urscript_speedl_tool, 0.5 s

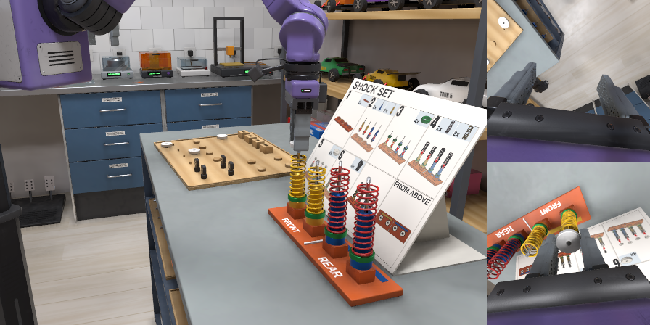R 108 227 824, 0 100 1, -5 -1 100, 36. L -463 66 1484, 0 100 0, -88 0 48, 94. Base. Camera 1220, 0 31 95, 100 0 0

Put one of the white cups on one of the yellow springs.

speedl(in_tool([0.000, 0.000, 0.037, 0.00, 0.00, 0.00]), a=5) # right
rq_move(185) # right
speedl(in_tool([0.000, 0.000, 0.000, 0.00, 0.00, 0.00]), a=5) # left
rq_move(0) # left
set_base([0.000, 0.000, 0.000])
